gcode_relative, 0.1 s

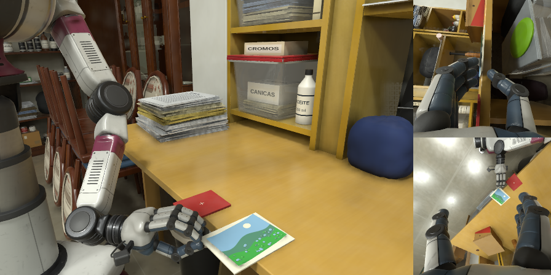R 452 -188 465, 0 0 -100, 0 100 0, 126, tips 0 -75 145, 23 74 147, 0 74 147, -23 74 147. L 516 -53 1, 100 1 0, 0 0 -100, 19, tips 0 19 145, 23 -15 147, 0 -18 146, -23 -15 147. Camera 631 -498 362, -18 93 -32, 98 18 -2

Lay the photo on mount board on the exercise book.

T2 G91 G1 X9.7 Y0.1 Z-1.0 A0.0 B0.0 C0.0 S11.4
T2 M100 (thumb) 0.0 -1.0 0.0
T2 M100 (index) 0.0 1.5 -0.9
T2 M100 (middle) 0.0 1.0 0.0
T2 M100 (ring) 0.0 1.6 -0.9
